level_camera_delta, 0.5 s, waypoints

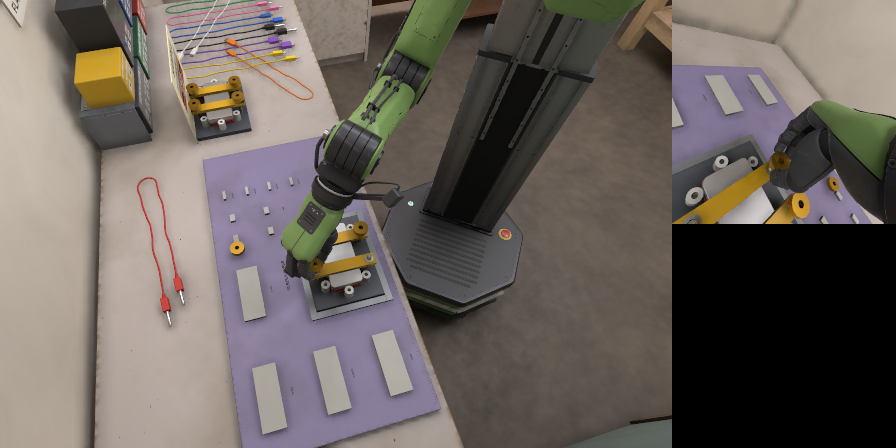R -34 638 298, 0 100 0, -69 0 -73, 21, tips 15 28 124, 24 63 126, 7 64 125, -10 43 57. Base. Camera 728, 0 86 51, 100 -1 0

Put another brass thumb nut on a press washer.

R501506500500500500486t501508498i499496499m500497499r500500499 B500500500
